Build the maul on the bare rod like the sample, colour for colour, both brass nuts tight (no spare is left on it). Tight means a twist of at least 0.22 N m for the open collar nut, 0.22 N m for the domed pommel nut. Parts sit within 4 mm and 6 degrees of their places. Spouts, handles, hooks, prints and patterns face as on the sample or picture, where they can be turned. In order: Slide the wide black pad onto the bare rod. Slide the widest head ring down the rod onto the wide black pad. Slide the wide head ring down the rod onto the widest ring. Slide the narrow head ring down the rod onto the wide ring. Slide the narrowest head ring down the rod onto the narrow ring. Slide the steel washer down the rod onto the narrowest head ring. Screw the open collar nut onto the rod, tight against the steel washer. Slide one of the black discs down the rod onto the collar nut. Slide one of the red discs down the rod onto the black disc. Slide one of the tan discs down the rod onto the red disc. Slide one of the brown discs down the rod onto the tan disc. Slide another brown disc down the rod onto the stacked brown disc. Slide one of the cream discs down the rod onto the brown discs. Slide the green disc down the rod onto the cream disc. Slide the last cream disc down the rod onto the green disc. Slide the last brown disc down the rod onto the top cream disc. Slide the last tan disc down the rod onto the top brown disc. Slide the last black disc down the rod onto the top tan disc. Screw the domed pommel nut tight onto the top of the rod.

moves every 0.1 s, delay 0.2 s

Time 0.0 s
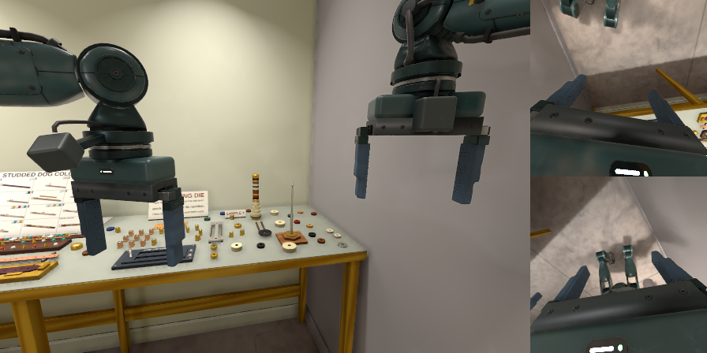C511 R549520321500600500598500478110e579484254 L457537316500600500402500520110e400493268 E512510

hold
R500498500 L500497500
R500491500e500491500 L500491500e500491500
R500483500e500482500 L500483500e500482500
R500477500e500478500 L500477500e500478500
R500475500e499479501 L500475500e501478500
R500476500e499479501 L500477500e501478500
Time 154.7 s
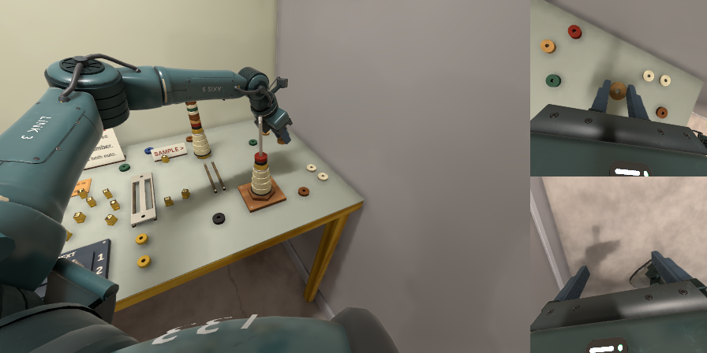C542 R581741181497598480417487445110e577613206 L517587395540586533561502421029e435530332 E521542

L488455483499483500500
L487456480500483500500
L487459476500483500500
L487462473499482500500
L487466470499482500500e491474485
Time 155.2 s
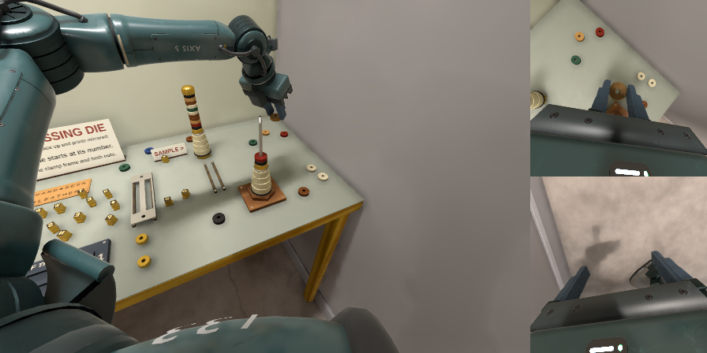C542 R581741181497598480417487445110e577613206 L509563386529585543582502442029e428515326 E521542

L487469467499483500500
L487473465499483500500
L489478466499484500500
L491485471500487500500
L494492478500491501500
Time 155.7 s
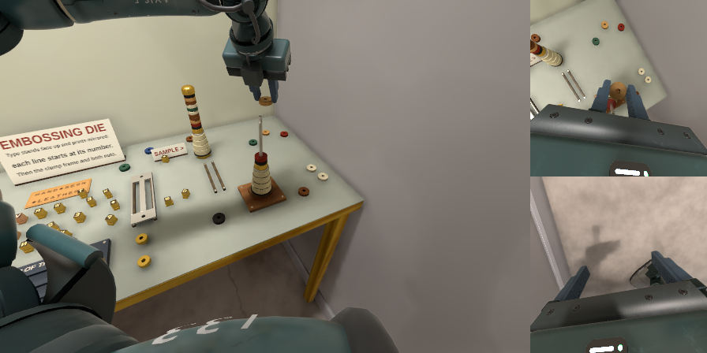C542 R581741181497598480417487445110e577613206 L502546368514585550596501472029e422502318 E521542

L496500487499495501500
L498506492499497500500
L499511496
L500513499
L501511500
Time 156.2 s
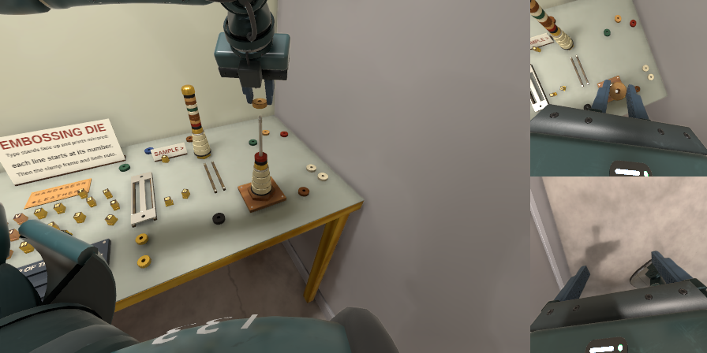C542 R581741181497598480417487445110e577613206 L499544359507585551599501485029e421498315 E521542

L500507500
L500503500
hold
hold
L500501500
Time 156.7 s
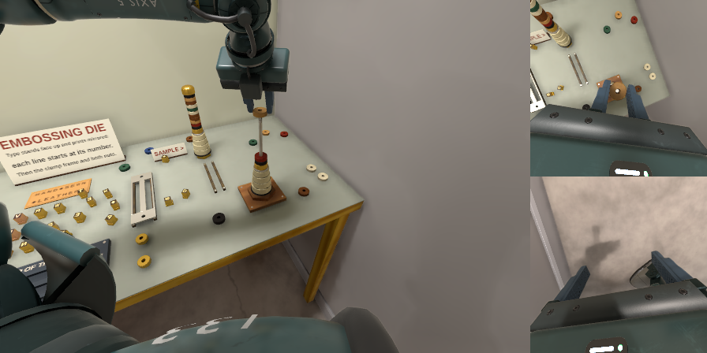C542 R581741181497598480417487445110e577613206 L499548359508586551599501484029e420500316 E521542

L500502500
L500507500
L500511500
L500513500e500501501
L500511500
L500506500
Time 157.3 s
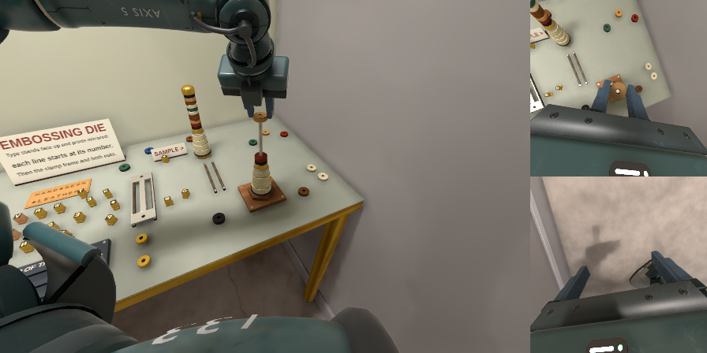C542 R581741181497598480417487445110e577613206 L499552359508586551599501484029e421501317 E521542

hold
hold
hold
L500507500
L500516500
L500528500
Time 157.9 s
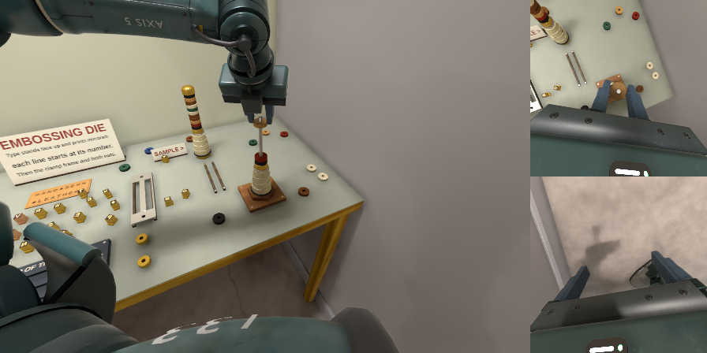C542 R581741181497598480417487445110e577613206 L499554359508586551599501484029e421501317 E521542

L500536500
L500536500
L500530500e504509506
L500521500e503505504
Re502500500 L500513500e502503502
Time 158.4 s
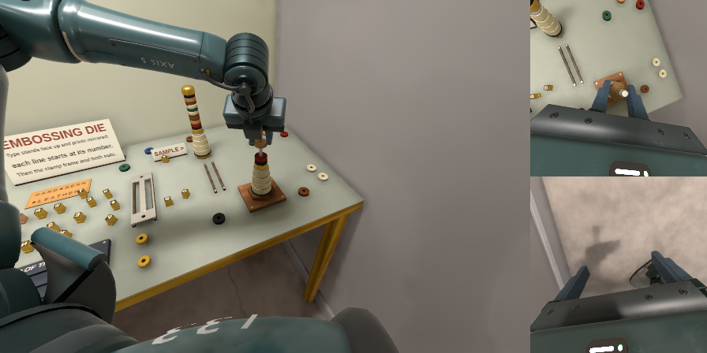C542 R581741181497598480417487445110e577613206 L499569359508586551599500484029e421507321 E521542

Le501502501
hold
L500502500
hold
L500500500
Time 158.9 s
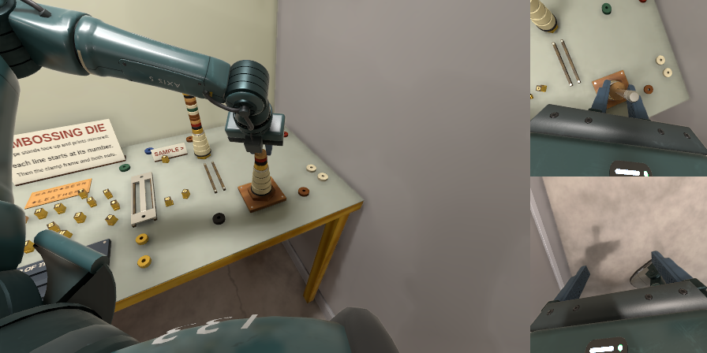C542 R581741182497598480417487445110e577613206 L499575359508586551599500484029e422508322 E521542

hold
hold
hold
L500500500500500500513
hold
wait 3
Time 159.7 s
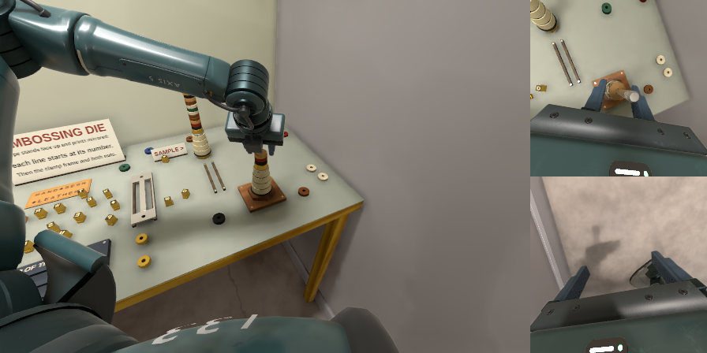C542 R581741181497598480417487445110e577613206 L499575359508586551599500484042e422508322 E521542

L499498494
L498494487
L498490479
L498489474
L505495478
L514503486
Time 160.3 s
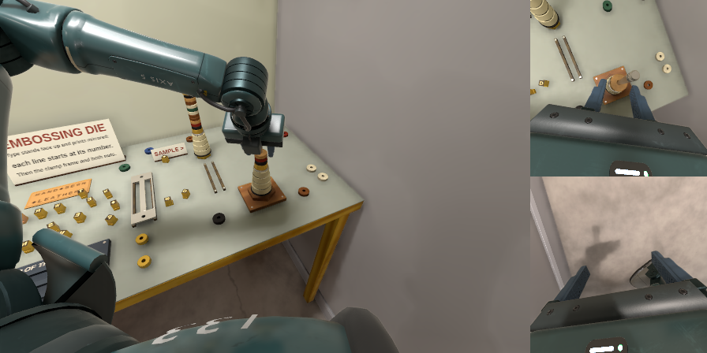C542 R581741181497598480417487445110e577613206 L499573354508586551599500484042e421507320 E521542

L526513490e531496509
L535520493e543499512
Re498500500 L540525499e548506514
L541528507e548512513
L538528518
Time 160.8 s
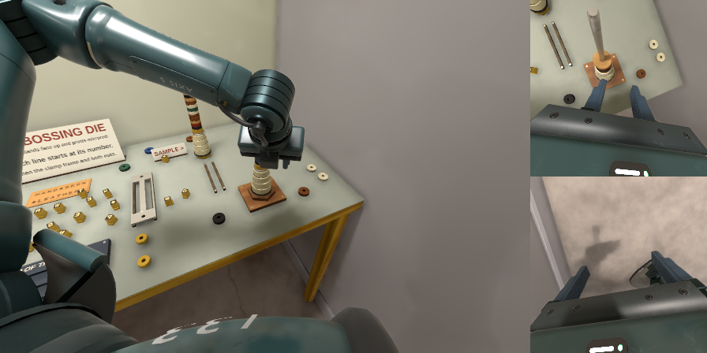C542 R581741181497598480417487445110e578613206 L509576346508586551599500484042e433505324 E521542

L533527527
L524523530
L515519527
L508521519
L504526510
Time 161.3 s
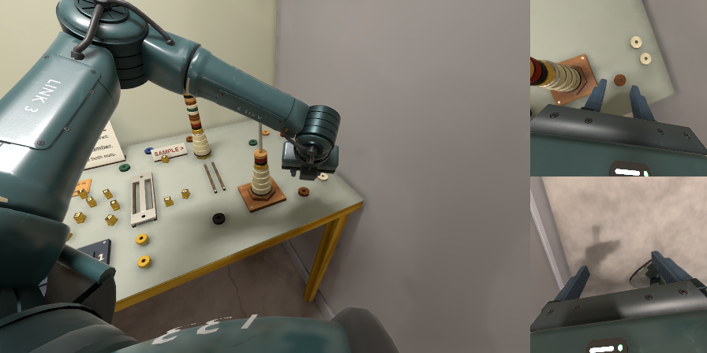C542 R581741181497598480417487445110e577613206 L528591356508586551599500484042e453514329 E521542

L502522505
L500514502
L499507500
hold
hold
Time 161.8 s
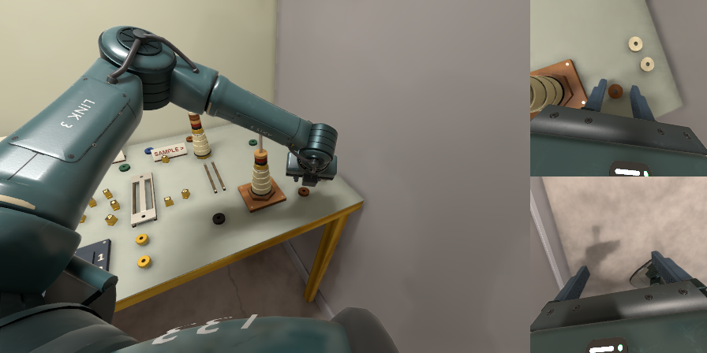C542 R581741181497598480417487445110e577613206 L530602361509586551599500484042e457522331 E521542

hold
L500505499e503500500
Re500500500 L500511498e504503500
L500516499e504507501
L500517500
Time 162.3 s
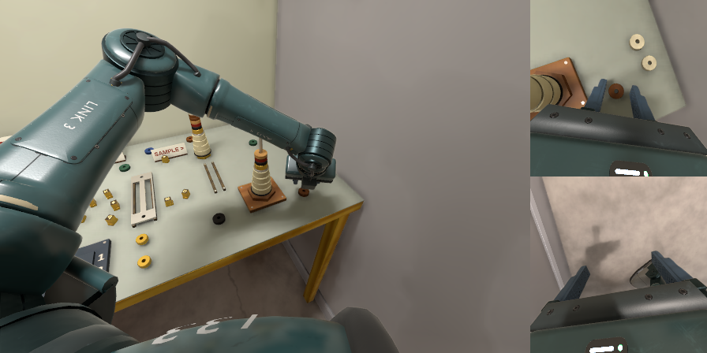C542 R581741181497598480417487445110e576614206 L530604361509586551599500483042e458522331 E521542

L500512500
L500508499
hold
L500501500
L500500500500500500481
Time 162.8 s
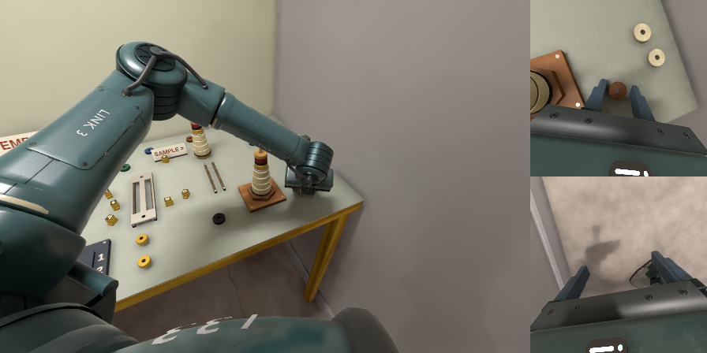C542 R581741181497598480417487445110e576613206 L530611361509586550599500483042e459526332 E521542

hold
hold
hold
hold
hold
L500492500500500500490
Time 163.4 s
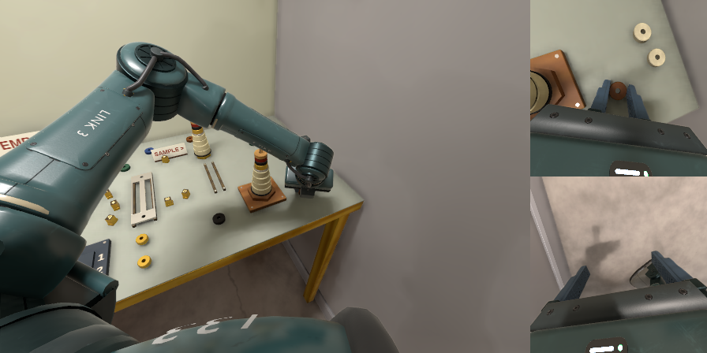C542 R581741181497598480417487445110e576613206 L530611361509586550599500483030e460526332 E521542

L499482500
L498468499
L497459496
L493453491e485471493
L489452488e482469491
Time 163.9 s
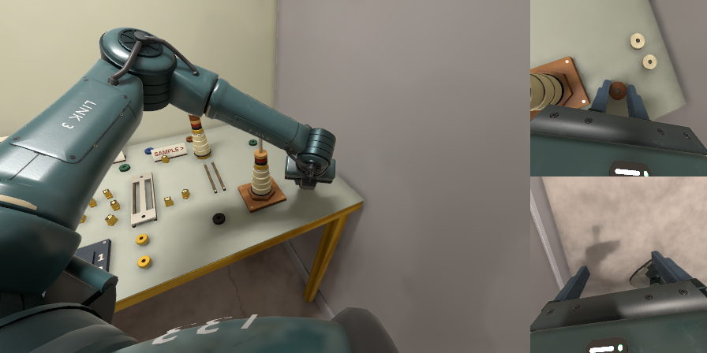C542 R581741181497598480417487445110e576613206 L530601360509586551599500484030e457522331 E521542

L487451486e480471490
L486452486e479474489
L484452488e477476488
L483452490e476478487
L481452492
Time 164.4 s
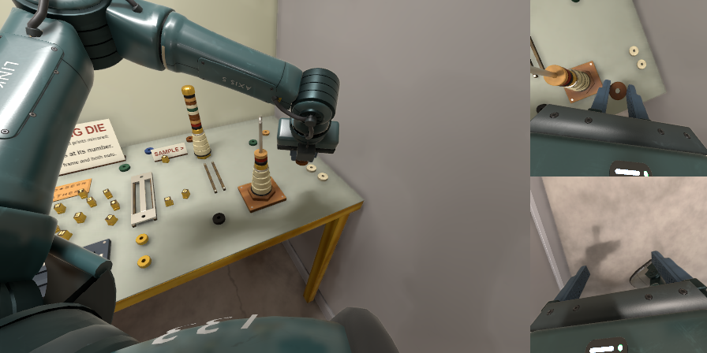C542 R581741181497598480417487445110e577613206 L523574353508586551599500484029e447506326 E521542

L478453495
L474456501
L470460507
L470470514
L472483519e476502492
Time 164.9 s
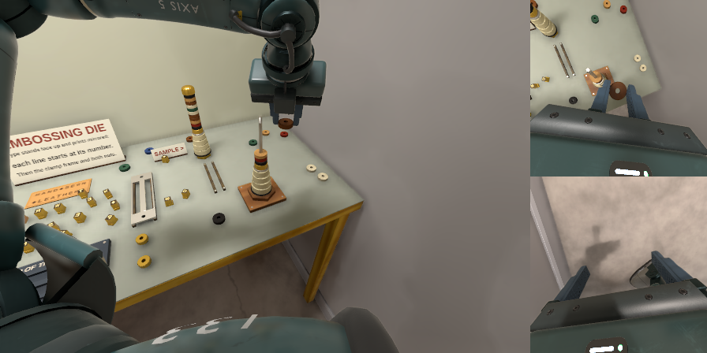C542 R581741181497598480417487445110e577613206 L511549351508585551599500484029e432497319 E521542

L480496517
L488505512
L494512507
L498515502
L500512500
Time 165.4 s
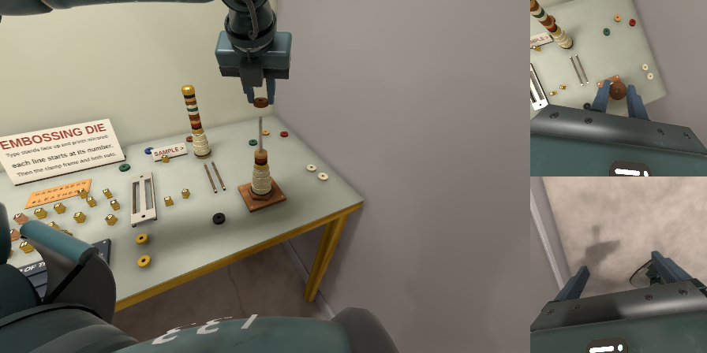C542 R581741181497598480417487445110e577613206 L499544359508586551599501484029e421499316 E521542

L500508500
hold
L500501500
hold
hold
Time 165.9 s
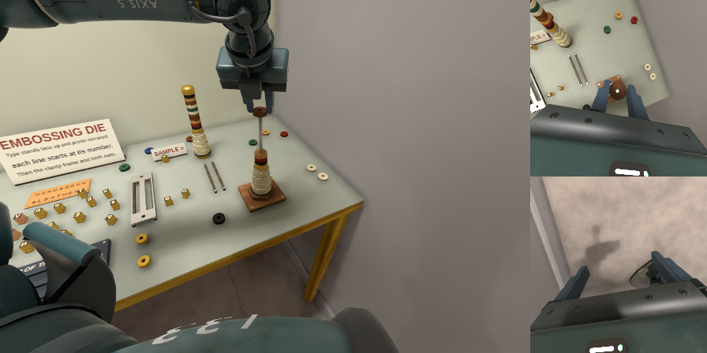C542 R581741181497598480417487445110e577613206 L499548359508586551599501484029e420501317 E521542

L500501500
L500502500
L500507500
L500511499
L500513499
L500511500
L500506500
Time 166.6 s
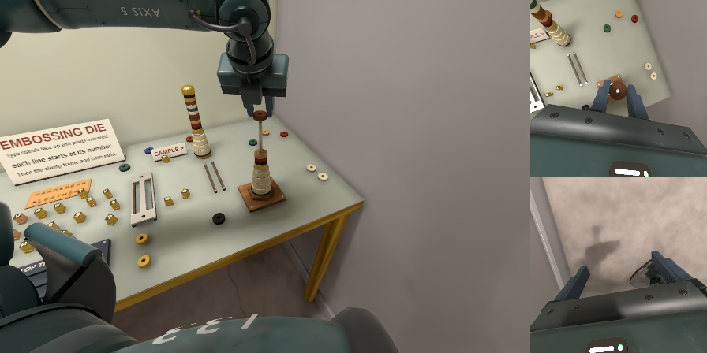C542 R581741181497598480417487445110e577613206 L499551359508586551599501484029e420502317 E521542

L500504500
hold
hold
L500506500
L500515500
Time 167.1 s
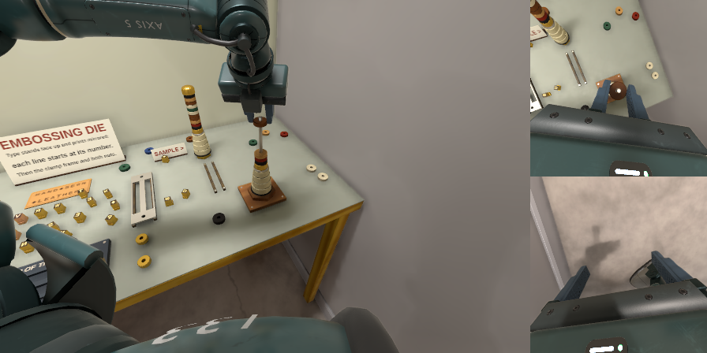C542 R581741181497598480417487445110e577613206 L499554359508586551599501484029e420503318 E521542

L500526501
L500532500e503509506
L500531500e503507505
L500526500
L500518500
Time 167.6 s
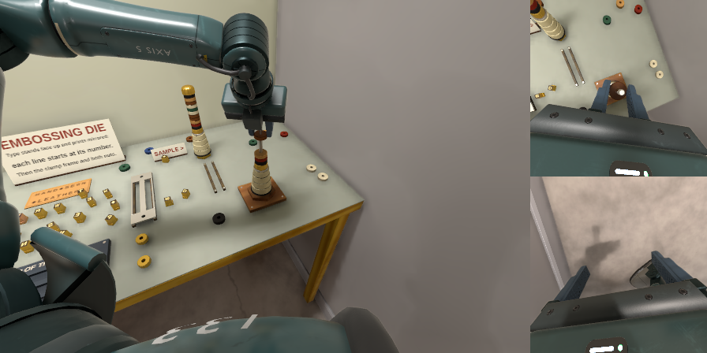C542 R581741181497598480417487445110e577613206 L499564359508586551599501484029e421506320 E521542

L500511500
L500505500
hold
hold
L500501500500500500513
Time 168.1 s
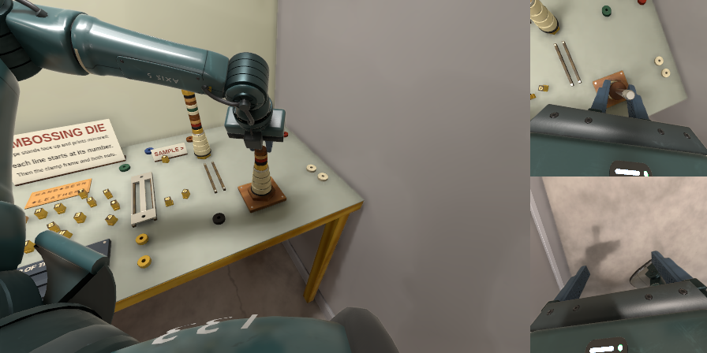C542 R581741181497598480417487445110e577613206 L499573359508586551599500484029e422509322 E521542

hold
hold
hold
L500498496
L498494489
